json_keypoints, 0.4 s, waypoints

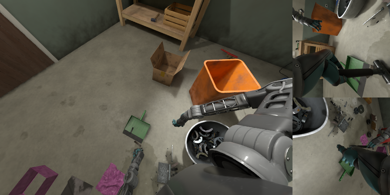R 225 -386 343, 56 -22 -80, -38 79 -49, 0, tips 65 96 80, 23 80 104, 5 84 111, -13 79 106. L 238 41 230, 62 1 -79, -2 100 -1, 13, tips 15 -25 124, 16 -60 127, 7 -45 63, -11 -43 55. Base. Head -38 63. Camera 209 -39 1153, 36 -28 -89, -62 -79 0
{"right": {"points": [157.7, -359.7, 438.9, 229.2, -393.7, 348.2, 221.5, -378.0, 338.5], "thumb": [64.6, 95.9, 80.1], "index": [23.3, 80.4, 104.5], "middle": [5.1, 83.9, 111.0], "ring": [-12.8, 78.6, 105.6]}, "left": {"points": [163.6, 40.0, 324.8, 237.2, 57.1, 230.2, 238.0, 24.6, 230.5], "thumb": [15.1, -25.2, 124.4], "index": [15.9, -60.1, 126.6], "middle": [6.7, -45.2, 62.9], "ring": [-10.7, -43.4, 55.1]}, "base": [0.0, 0.0, 0.000], "head": [-0.665, 1.099]}

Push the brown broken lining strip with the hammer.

{"right": {"points": [158.2, -359.7, 439.0, 229.7, -393.7, 348.3, 222.0, -378.0, 338.6], "index": [23.4, 80.5, 104.5], "middle": [5.0, 83.8, 110.9], "ring": [-12.8, 78.7, 105.7]}, "left": {"points": [174.1, 29.7, 328.2, 247.7, 41.5, 233.7, 248.5, 21.5, 233.9], "thumb": [17.6, -64.2, 108.4], "index": [25.6, -12.0, 94.9], "middle": [6.7, -45.1, 63.0], "ring": [-10.6, -43.2, 55.3]}, "base": [0.0, -0.1, 0.000], "head": [-0.664, 1.099]}
